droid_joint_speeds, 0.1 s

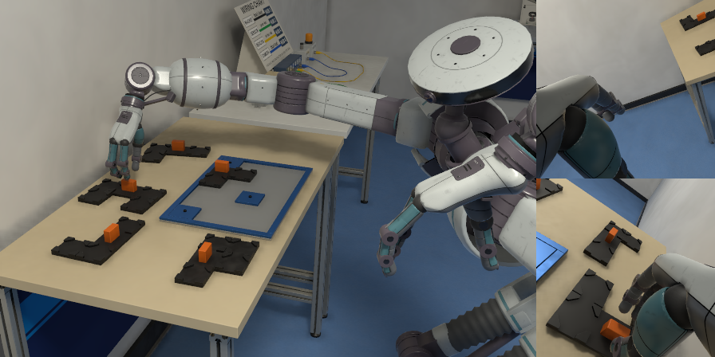R joints 127 38 -83 51 117 -76 -59, 952 -300 72, 0 0 -100, 34 94 0, 37, tips 21 29 153, 30 86 154, 5 87 154. L joints -36 68 129 131 110 -101 24, 329 503 306, 0 0 -100, -100 0 0, 119, tips 21 14 152, 30 -130 154, 6 -130 154. Torso joints 284. Base. Camera 574 1221 761, 0 -91 -42, -100 0 2

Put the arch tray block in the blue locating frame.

[-0.03, 0.00, 0.01, 0.01, -0.01, 0.03, 0.00, 0.70, 0.003, 0.017, 0.000, 0.000, 0.000, 0.000, 0.000, -0.012, 0.000, 0.00, 0.00, 0.00, 0.00, 0.00, 0.00, 0.00, 0.00, 0.000, 0.000, 0.000, 0.000, 0.000, 0.000, 0.000, 0.000, 0.000, 0.000, 0.000, 0.000, 0.00]
